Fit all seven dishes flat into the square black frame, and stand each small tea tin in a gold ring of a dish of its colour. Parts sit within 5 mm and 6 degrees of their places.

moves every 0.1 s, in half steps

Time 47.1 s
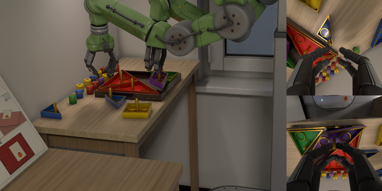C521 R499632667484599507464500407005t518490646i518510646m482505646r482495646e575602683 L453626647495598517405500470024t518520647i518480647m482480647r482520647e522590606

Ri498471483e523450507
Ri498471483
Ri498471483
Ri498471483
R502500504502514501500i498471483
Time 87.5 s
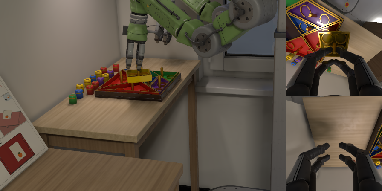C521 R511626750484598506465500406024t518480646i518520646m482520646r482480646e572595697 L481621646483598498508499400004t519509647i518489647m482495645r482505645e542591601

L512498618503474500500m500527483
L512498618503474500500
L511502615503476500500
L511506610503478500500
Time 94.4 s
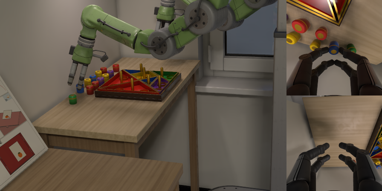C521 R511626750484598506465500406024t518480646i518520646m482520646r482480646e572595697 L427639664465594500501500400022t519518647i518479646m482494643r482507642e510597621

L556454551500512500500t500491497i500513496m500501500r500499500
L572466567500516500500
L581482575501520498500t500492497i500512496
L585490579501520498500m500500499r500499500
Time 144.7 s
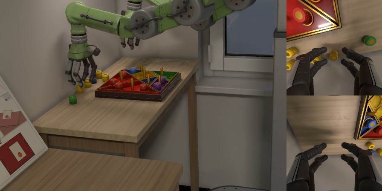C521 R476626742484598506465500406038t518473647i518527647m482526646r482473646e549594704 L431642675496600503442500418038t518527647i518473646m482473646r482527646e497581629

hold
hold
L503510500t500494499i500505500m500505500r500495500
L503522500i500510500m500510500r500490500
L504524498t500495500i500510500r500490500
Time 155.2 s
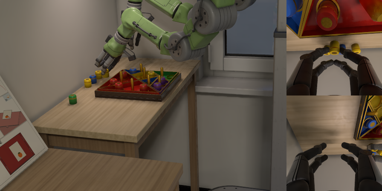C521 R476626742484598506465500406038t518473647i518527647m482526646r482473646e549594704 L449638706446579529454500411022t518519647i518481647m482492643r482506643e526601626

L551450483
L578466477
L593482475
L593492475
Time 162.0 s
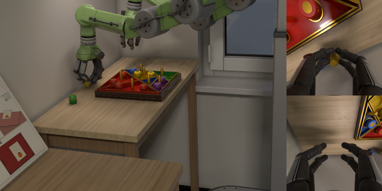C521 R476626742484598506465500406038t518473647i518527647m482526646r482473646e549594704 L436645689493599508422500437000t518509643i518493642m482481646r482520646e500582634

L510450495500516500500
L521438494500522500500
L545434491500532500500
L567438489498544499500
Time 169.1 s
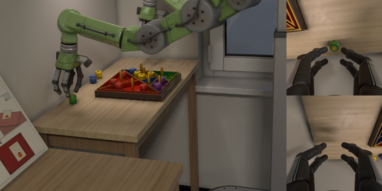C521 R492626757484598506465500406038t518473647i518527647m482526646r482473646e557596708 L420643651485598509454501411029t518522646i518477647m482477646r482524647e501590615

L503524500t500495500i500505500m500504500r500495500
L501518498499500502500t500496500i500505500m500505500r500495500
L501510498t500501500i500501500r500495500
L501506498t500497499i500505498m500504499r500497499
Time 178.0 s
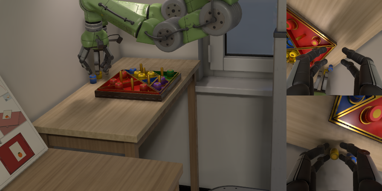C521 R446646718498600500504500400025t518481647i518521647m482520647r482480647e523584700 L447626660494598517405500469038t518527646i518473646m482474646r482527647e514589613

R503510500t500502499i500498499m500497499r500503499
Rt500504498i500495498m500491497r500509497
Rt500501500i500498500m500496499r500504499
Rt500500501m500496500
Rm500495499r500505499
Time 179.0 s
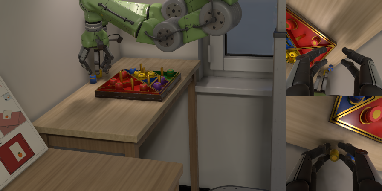C521 R446645718498600500504500400017t518484647i518517647m482520648r482480648e523584700 L447626660495598517405500469038t518527646i518473646m482474646r482527647e514589613

R513434498502482501500r500509497 L503498500
R532430493500468500500m500491497
R559434487500454500500r500510497
R582450481501442498500m500490497r500510497
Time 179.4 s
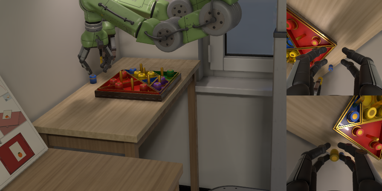C521 R455630716496600500531501405017t518484647i518517647m482519648r482481648e528585699 L447626660495598517405500469038t518527646i518473646m482474646r482527647e514589613

R595468476500434497500m500490496r500511496
R599484474500430497500m500489496
R600494473500428497500
R599500471500430497500m500488496r500512496
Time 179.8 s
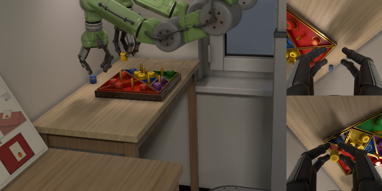C521 R473627711497600499569501427017t518484647i518517647m482519647r482481647e546589695 L447626660495598517405500469038t518527646i518473646m482474646r482527647e514589613

R593506472500436497500
R583516474500446497500m500487495r500513495
R569530478500458497500
R547538485500472497500m500486495
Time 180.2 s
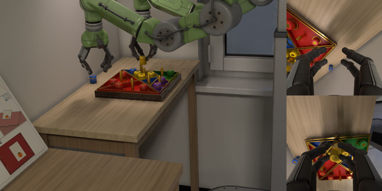C521 R492631705499600498593501462017t518484647i518517647m482519647r482481647e563591691 L447626660495598517405500469038t518527646i518473646m482474646r482527647e514589613

R522542493498486499500r500514495
R507534498m500485495
R500516500r500515495
Rm500484495
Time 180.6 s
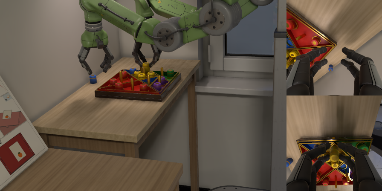C521 R493637705499600497594500466017t518484647i518517647m482519647r482481647e566594690 L447626660495598517405500469038t518527646i518473646m482474646r482527647e514589613

Rm500484494r500516494
Rm500483494
hold
Rr500517494
R502498501m500482494
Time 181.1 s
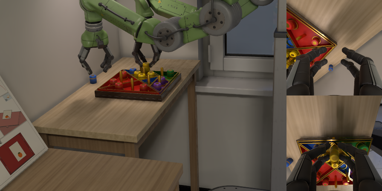C521 R493637705499600497594500466017t518484647i518517647m482519647r482481647e566594690 L447626660494598517405500469038t518527646i518473646m482474646r482527647e514589613

Rm500482493r500518493
Rm500481493
R503500500
Rr500519493
Rm500480493
R501500498m500480492r500520492
R503508497
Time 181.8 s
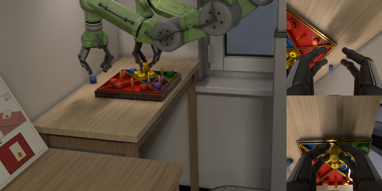C521 R493637705499600497594500466017t518484647i518517647m482519647r482481647e566594690 L447626660494598517405500469038t518527646i518473646m482474646r482527647e514589613

R503516497m500479492
R501516498r500521492
R501514498
R501512498m500478491r500522491
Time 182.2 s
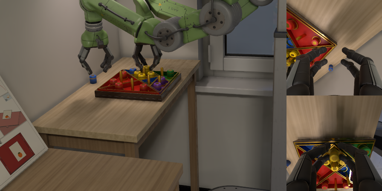C521 R493640705499600497594500466017t518484647i518517647m482519647r482481647e567596690 L447626660494598517405500469038t518527646i518473646m482474646r482527647e514589613

R503510500
R502506501
R503506500m500477491r500523491
hold
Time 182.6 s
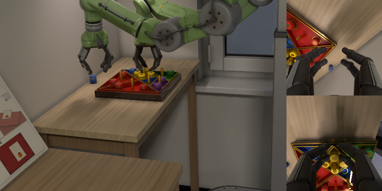C521 R493643705499600497594500466017t518484647i518517647m482519647r482481647e567597690 L447626660494598517405500469038t518527646i518473646m482474646r482527647e514589613

R501500498r500524490
Rm500476490
hold
Rt500496499i500503500m500479490r500521490
Rt500489500i500509500m500485492r500515492
R503502500t500488499i500510500m500488492r500512492
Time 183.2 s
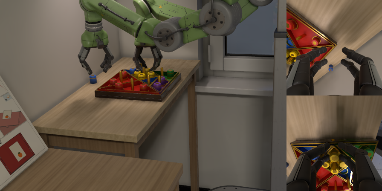C521 R493643705499600497594500466023t518480646i518519646m482519646r482481646e567597690 L447626660494598517405500469038t518527646i518473646m482474646r482527647e514589613

Rt500493500i500510500m500490493r500511493
Rt500497500i500509500m500491494r500509494
R501500498m500493496r500508496
Ri500506501m500494498r500507498
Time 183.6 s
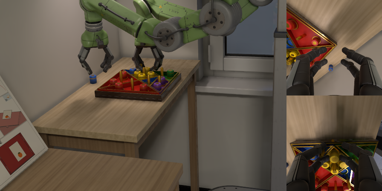C521 R493643705499600498594500466038t518473646i518527646m482519643r482481643e567597690 L447626660494598517405500469038t518527646i518473646m482474646r482527647e514589613

Ri500504501m500495499r500505499
Rt500500501m500497500r500504500
Rm500498500r500503500
Ri500502501m500499501r500501501
Ri500501501m500500501r500500501
Ri500500501m500501501r500499501
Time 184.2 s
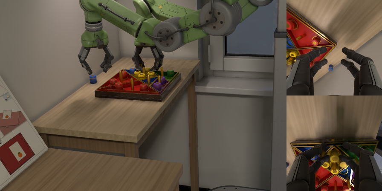C521 R493643705499600498594500466041t518473647i518530647m482521645r482480645e567597690 L447626660494598517405500469038t518527646i518473646m482474646r482527647e514589613

Rm500502501r500498501
Ri500499501m500502501r500497501
Rm500504501r500495501
Rm500504501r500495501
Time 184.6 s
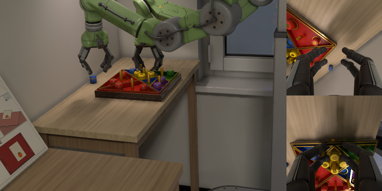C521 R493643705499600498594500466041t518473647i518529647m482523646r482477646e567597690 L447626660494598517405500469038t518527646i518473646m482474646r482527647e514589613

Rt500500499i500498500
R502500501m500502500 L502498494
R502492501 L504492471
R500478500i500498500m500501500 L506488444
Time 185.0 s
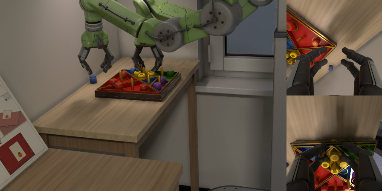C521 R493642705500600497594500466039t518473646i518528647m482526646r482474647e567597690 L447625657495598517405500469038t518527646i518473646m482474646r482527647e515589612

R497456497502504501500 L510490424
R487444497502510504500 L512498415
R460454494502524510500 L510506427
R431472494504540517500e461494503 L507510446e509506487
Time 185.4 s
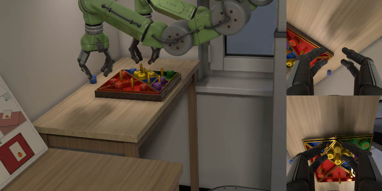C521 R489633705496600499590503457038t518473646i518527647m482527647r482474647e563594690 L449625641494598517405500469038t518527646i518473646m482474646r482527647e520590605

R417488495504552520500 L502506473e508498491
R416494496502558523500e473512501 Le503492497
R420494497499560528500
R422494499497562531500
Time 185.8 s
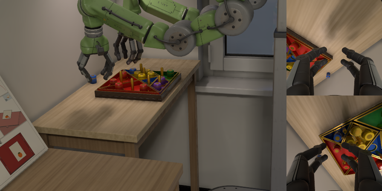C521 R471631704481598505564517425038t518473646i518527647m482527647r482474647e555595690 L449626638494598517405500469038t518527646i518473646m482474646r482527647e521590603

R423494497493564533500
R422494499491566535500
R423496500488564535500 L501500498
R428500498486558535500
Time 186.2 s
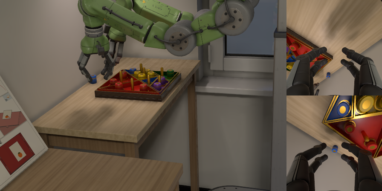C521 R453630704463592513518521404038t518473646i518527647m482527647r482473647e549598689 L449626638494598517405500469038t518527646i518473646m482474646r482527647e521590603

R430504498483554535500
R435510499484548534500
R445522500485540529500
R459532499486534525500
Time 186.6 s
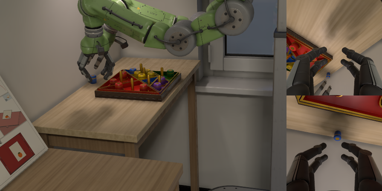C521 R439632704449584519480510403038t518473646i518527647m482527647r482473647e545600688 L449626638494598517405500469038t518527646i518473646m482474646r482527647e521590603

R474536499487526521500
R489534501491518516500
R499522502495508509500
hold
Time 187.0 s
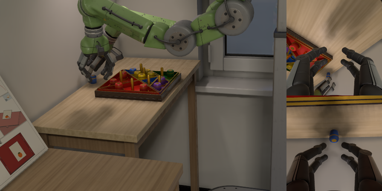C521 R435639705443579522465501406038t518473646i518527647m482527647r482473647e547603688 L449626638494598517405500469038t518527646i518473646m482474646r482527647e521590603

hold
R503512500t500503501i500495500m500497500r500504500
R503524500t500508501i500494500m500491500r500506500
R502524501t500510500i500494500m500493500
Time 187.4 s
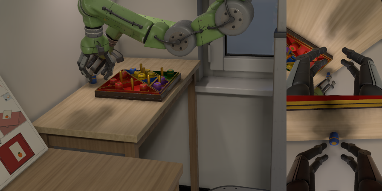C521 R435641704442579521466500406035t518474647i518525647m482526647r482475647e547603688 L449626638495598517405500469038t518527646i518473646m482474646r482527647e521590603

R502518501t500506500i500494500r500506500
R503510500i500497500r500503500
R503506500t500504498i500492497m500495498r500505498
Rt500508497i500488496m500490497r500509497
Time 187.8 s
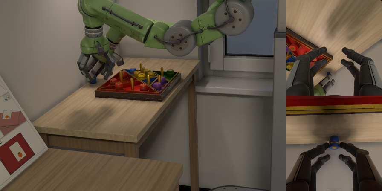C521 R435644705442579521466500406025t518480647i518521647m482519646r482481647e548604688 L449626638494598517405500469038t518527646i518473646m482474646r482527647e521590603

Rt500510496i500485494m500487495r500512495
Ri500486495m500491497
Rt500510497i500485495m500494498r500506498
hold
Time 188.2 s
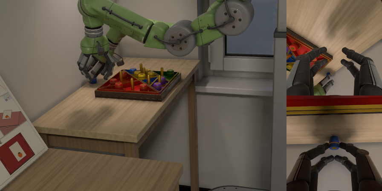C521 R435645705442579521466500406023t518481646i518520646m482507642r482492642e548604688 L449626638495598517405500469038t518527646i518473646m482474646r482527647e521590603

R501496498
R504480498500502500500
R507460498500506500500
R518440492500510500500
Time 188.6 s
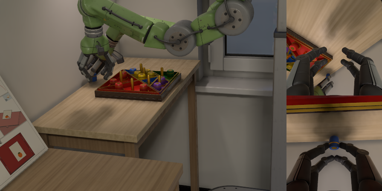C521 R435642704443579522465500406023t518481647i518520646m482507642r482493642e548603687 L449626638495598517405500469038t518527646i518473646m482474646r482527647e521590603

R533430483500512500500
R558434473500518500500
R581444461500522500500
R596462456500526500500
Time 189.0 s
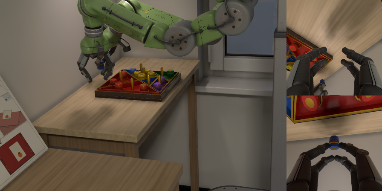C521 R447628699446579529453500412022t518481647i518519646m482507642r482493643e554604684 L449626638495598517405500469038t518527646i518473646m482474646r482527647e521590603

R604476453500528500500
R607490449501528498500
R607498449501528498500
R604504453501526498500
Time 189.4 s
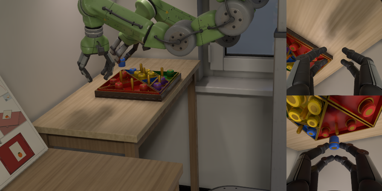C521 R469624689452578539437500423022t518481647i518519646m482507642r482493643e567606682 L449626638495598517405500469038t518527646i518473646m482474646r482527647e521590603

R600510454500524500500
R586522461498520499500
R569534469500516497500
R544542480501514498500
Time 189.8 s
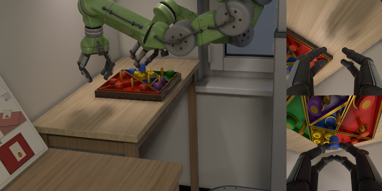C521 R487628680458579546426500433022t518481647i518519646m482507642r482493643e578607683 L449626638495598517405500469038t518527646i518473646m482474646r482527647e521590603

R525544490501510498500
R512528495
hold
R503500500
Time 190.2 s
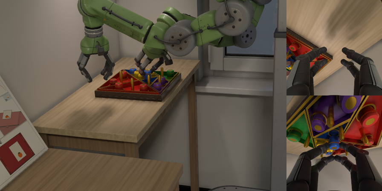C521 R490635679461578548423501436022t518481647i518519646m482507642r482493643e580608684 L449626638495598517405500469038t518527646i518473646m482474646r482527647e521590603

hold
hold
R502506501
R501514498
R501514498
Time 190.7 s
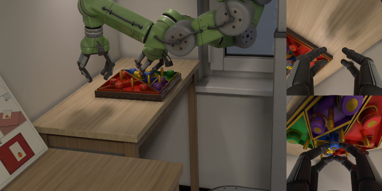C521 R490637679461579548423501436022t518481647i518519646m482507642r482493643e580609684 L449626638495598517405500469038t518527646i518473646m482474646r482527647e521590603

R503512500
R503512500
R503512500
R502508501
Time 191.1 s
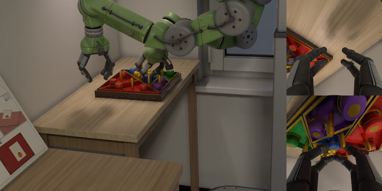C521 R490639679461579548423501436022t518481647i518519646m482507642r482493643e581609684 L449626638495598517405500469038t518527646i518473646m482474646r482527647e521590603

R500504503
R500502500
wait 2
Rt500511496i500487496
Rt500508497i500490497m500499500
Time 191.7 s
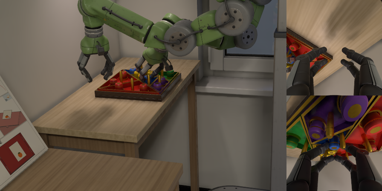C521 R490640679461579548423501436022t518481647i518519646m482507642r482493643e581610684 L449626638495598517405500469038t518527646i518473646m482474646r482527647e521590603

R502500501t500503499i500496499m500499500r500501500
Rt500499500i500501500m500501500r500499500
Rt500499500r500498500
Rt500498500i500502500m500503500r500497500
Rt500498500i500503500m500503500r500497500
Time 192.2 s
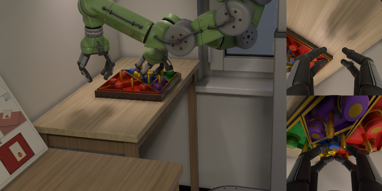C521 R490640679461579548423501436026t518479647i518520646m482508643r482491643e581610684 L449626638495598517405500469038t518527646i518473646m482474646r482527647e521590603

Rt500495499i500507500m500509501r500491501
Rt500493500i500511501m500514503r500487503
R501500498t500496500i500512501m500514503r500487503
Ri500511501m500511503r500490503
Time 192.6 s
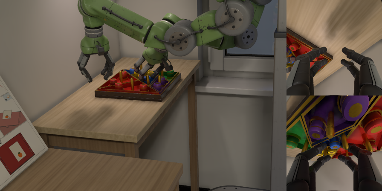C521 R490640679461579548423501436037t518473647i518526646m482520645r482480645e581610684 L449626638494598517405500469038t518527646i518473646m482474646r482527647e521590603

hold
Rt500498500i500510501m500506501r500494501
R502492501t500493500i500514500m500510500r500490500
R503478500t500487500i500511500m500514500r500485500
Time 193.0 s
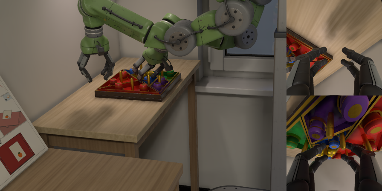C521 R490640679461579548423501436049t518471647i518536647m482528647r482472647e581609684 L449626638495598517405500469038t518527646i518473646m482474646r482527647e521590603

R506464500498496496500t500484500i500512500m500517500r500482500
R508456499495492490500t500482500i500513500m500519500r500481500
R513452500492486485500t500486500i500511500m500515500r500485500
R517448499489480480500i500507500
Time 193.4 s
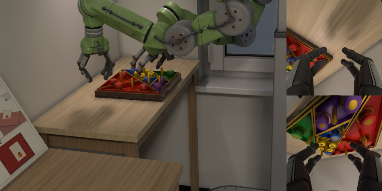C521 R492631679463583543427503431084t518450647i518550647m482549647r482451647e579607684 L449626638495598517405500469038t518527646i518473646m482474646r482527647e521590603

R520446499487476475500
R520448499486476477500
R517450499484474478500
R517452499484474478500
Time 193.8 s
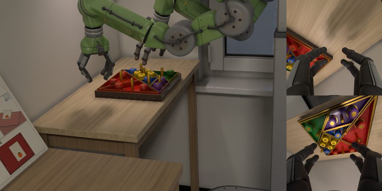C521 R496620678471592527442506419090t518447647i518553647m482552647r482447647e577600683 L449626638495598517405500469038t518527646i518473646m482474646r482527647e521590603

R520452499486476480500
R520454499486476483500
R518458497486478485500
R517462496488482490500
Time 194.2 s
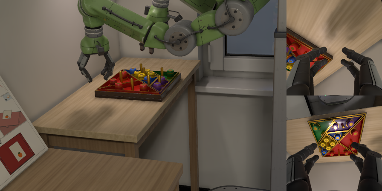C521 R500611677480597512458503409090t518447647i518553647m482552647r482447647e577589684 L449626638495598517405500469038t518527646i518473646m482474646r482527647e521590603

R515466497491488492500
R514472499494490495500
R508484499
R503494500498498499500
